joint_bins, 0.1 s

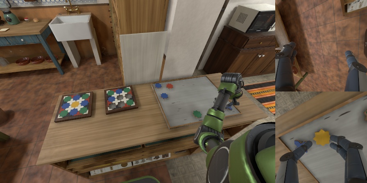R joints 45 33 88 -35 -100 -129, 446 -671 859, 0 2 -100, 33 94 2, 46, tips 0 -32 146, 12 31 147, -12 31 147. L joints 73 -20 119 0 -112 0, 166 491 651, 13 42 -90, -27 -85 -44, 126, tips 0 75 145, 12 -74 147, -12 -74 146. Torso joints 494. Base. Head -12 47. Camera 110 -18 1499, 67 -14 -73, -21 -98 0

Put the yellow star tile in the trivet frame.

127 126 127 128 132 132 94 128 128 128 128 128 128 128 128 128 128 128 128 128 128 128 255 128 128 128 128 128 128 128 128 128 128 128 128 128 128 128
